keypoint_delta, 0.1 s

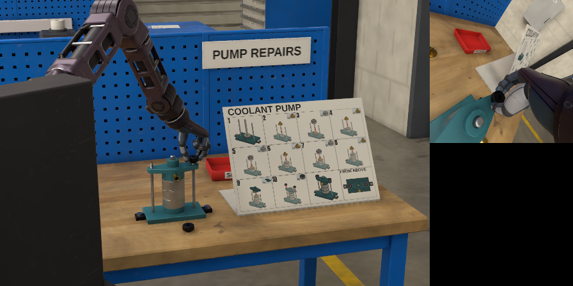R -59 552 1659, 0 100 0, 84 0 54, 22, tips 13 21 104, 20 55 105, 5 56 105, -8 33 51, -18 33 46. Base. Camera 712, 0 30 96, 100 0 0

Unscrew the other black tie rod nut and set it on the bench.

R500499499518500502483500499t501521493i499491497m500489496r500500498l500501498 B500500500
